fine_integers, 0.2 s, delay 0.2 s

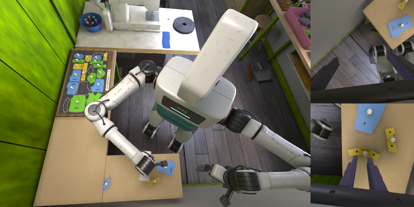R 420 -19 59, 0 -1 -100, 89 46 0, 26. L 301 280 200, 0 0 -100, 0 -100 0, 128. Base. Camera 440 -27 958, -39 -14 -91, -51 86 9
41999,-1932,5867,16301,26834,-94,2620,30052,27962,19992,-31404,6,-9,12800,0,0,0

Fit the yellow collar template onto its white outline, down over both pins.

42102,-553,2675,16288,26834,33,2620,30049,27951,19990,-31418,5,-3,12800,5,5,-1
